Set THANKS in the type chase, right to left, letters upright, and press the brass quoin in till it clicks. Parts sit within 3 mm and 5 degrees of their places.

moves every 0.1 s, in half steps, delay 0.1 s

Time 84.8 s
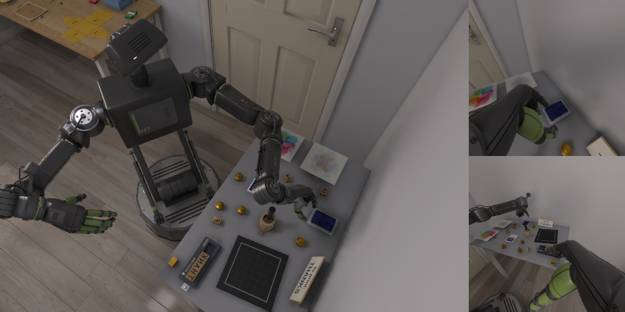C558 R397706339532580551585500447096t515488623i521606624m504606625r487607622l472604602e326727357 L558743349540585467436500423027t515483625i515424626m507456574r490460566l478461560e525717420

L554504571503464507500e517454524
L554510571503464507500e514472521
L551514568503464507500e509484514
L549526566503464507500e507500514
L548540563503466507500e507514508
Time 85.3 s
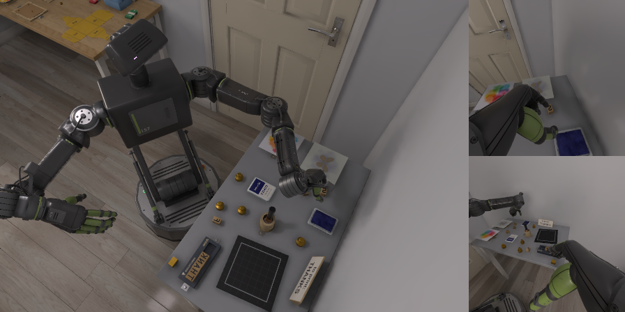C558 R397706339532580551585500447096t515488623i521606624m504606625r487607622l472604602e326727357 L573746368544588483466500406027t515483625i515424626m507456574r490460566l478461560e530707426

L542554554501472504500
L530562539502482502500
L519558525502490502500
L508546512
L501528504
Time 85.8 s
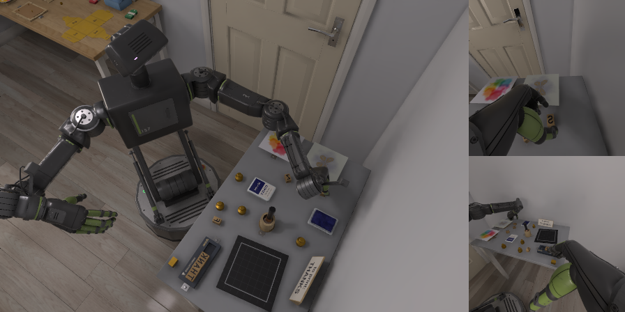C558 R397706339532580551585500447096t515488623i521606624m504606625r487607622l472604602e327727357 L582761379543590493484500401027t515483625i515424626m507456574r490460566l478461560e532714429

L499514504
L498506502
hold
hold
hold
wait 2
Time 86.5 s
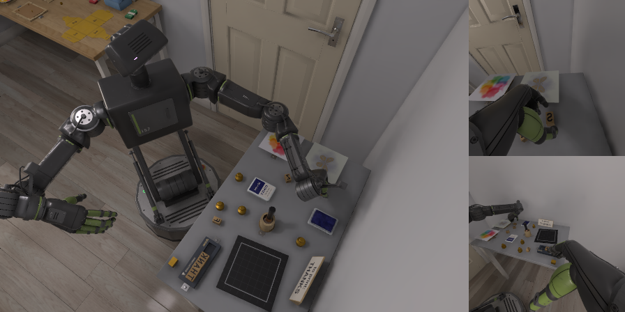C558 R397706339532580551585500447096t515488623i521606624m504606625r487607622l472604602e326727357 L581765379543590493484500401027t515483625i515424626m507456574r490460566l478461560e532716429

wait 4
L497500503t500499500i500501500
L497504505
L498508508
L498508508
L499508506
L499508506
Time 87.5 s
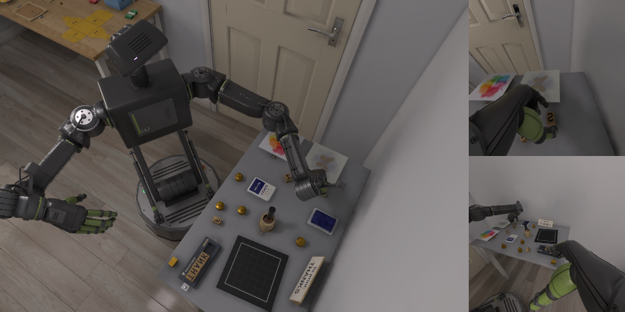C558 R397706339532580551585500447096t515488623i521606624m504606625r487607622l472604602e326727357 L581767380543590493484500401026t515482625i515425626m507456574r490460566l478461560e533717430

L499508504
L499510504
L499510504
L499510504
L499508504
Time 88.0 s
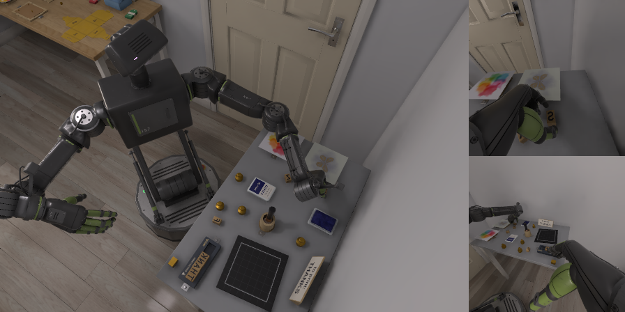C558 R397706339532580551585500447096t515488623i521606624m504606625r487607622l472604602e326727357 L581770381543590493484500401026t515482625i515425626m507456574r490460566l478461560e533719431

L500508502
L500508502
L500510502
L500508502
L500504502
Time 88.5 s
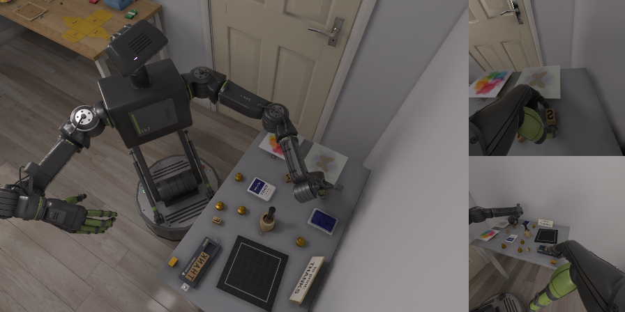C558 R397706339532580551585500447096t515488623i521606624m504606625r487607622l472604602e326727357 L581773381543590493484500401026t515482625i515425626m507456574r490460566l478461560e533720430

L500500502
hold
hold
Lt500495500i500506500
hold
Lt500495500i500506500
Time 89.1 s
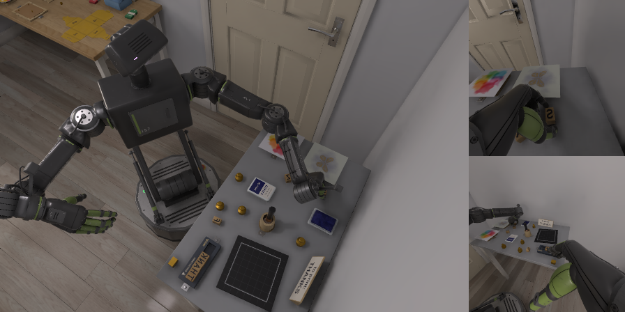C558 R397706339532580551585500447096t515488623i521606624m504606625r487607622l472604602e326727357 L581773381543590493484500401023t515480625i515427626m507456574r490460566l478461560e533721430

Lt500495500i500506500
Lt500495500i500506500
Lt500495500i500507500
Lt500496499i500505499
Lt501492498i502509497m500500498r500500498l501500498
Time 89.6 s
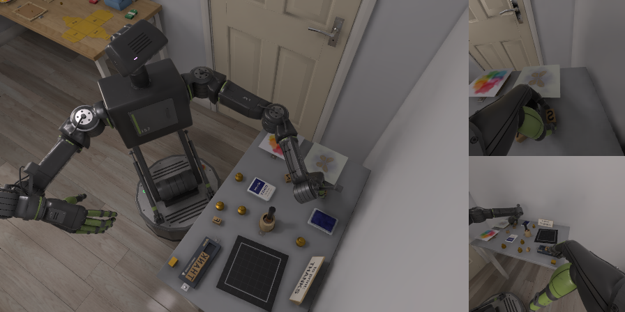C558 R397706339532580551585500447096t515488623i521606624m504606625r487607622l472604602e326727357 L581773381543590493484500401015t515475625i515433626m507456574r490460566l478461560e533721430

Lt501487496i502513495m500500497r500500497
Li502512496l501500497
Lt501486497i502513497m500500497r500500497
Lt501486497i502512497m500500497r500500497l501500498
Lm500500497r500500497l500500498
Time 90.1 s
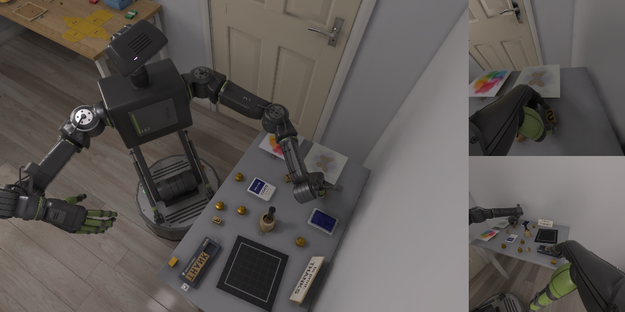C558 R397706339532580551585500447096t515488623i521606624m504606625r487607622l472604602e326727357 L581773381543590493484500401014t515475624i516434625m507456570r490460563l479461557e533721430

hold
Lm500500497r500500497l500500498
L500494502
L500478502m500500497r500499497l500499498
L498456502e502474498
L495434497500504500500m500499498l500499498
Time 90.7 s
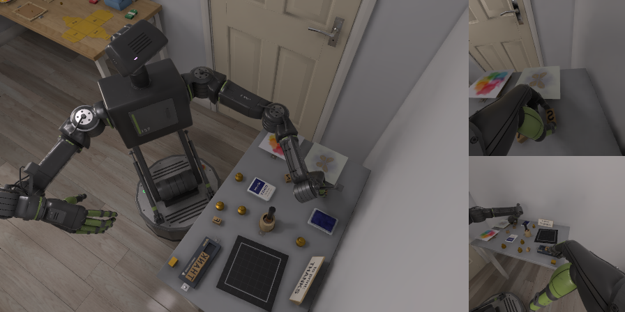C558 R397706339532580551585500447096t515488623i521606624m504606625r487607622l472604602e326727357 L581771381543590493484500401014t515474624i516434626m507456565r491460558l479460553e533720431

L490418492500510500500m500499498r499499499
L478416477500518500500
L469420463502526498500
L457436450502532498500r500499499l500499499e489464485
L451452441502534498500e483468476
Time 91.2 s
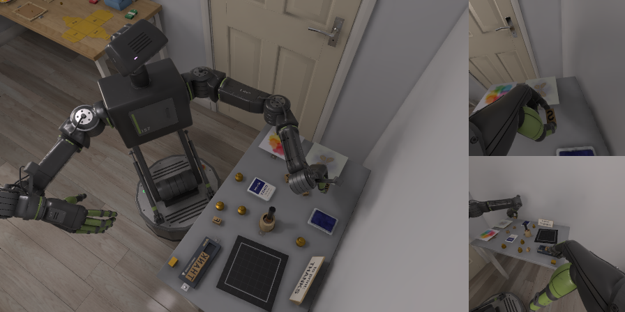C558 R397706339532580551585500447096t515488623i521606624m504606625r487607622l472604602e326727357 L576750374542590487468501405015t515474624i516434625m507455563r490458557l478459551e533710431

L447466433503536497500
L443478431503536497500
L444486429502536498500
L444492429500536498500
L441496432500536498500
